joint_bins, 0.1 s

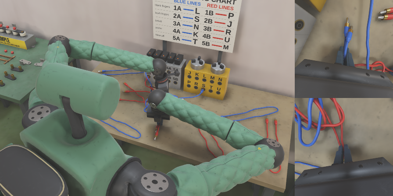R joints 73 23 -85 123 61 -92 71, 584 104 23, 23 12 -97, 44 -90 0, 5. L joints 94 49 -106 109 86 -62 6, 768 185 24, 14 -21 -97, -82 -58 0, 5. Torso joints 628. Base. Camera -256 -527 1076, 58 49 -65, 62 -78 -3

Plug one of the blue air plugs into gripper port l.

125 128 125 127 123 131 128 0 122 127 130 127 126 130 117 0 140 128 128 128
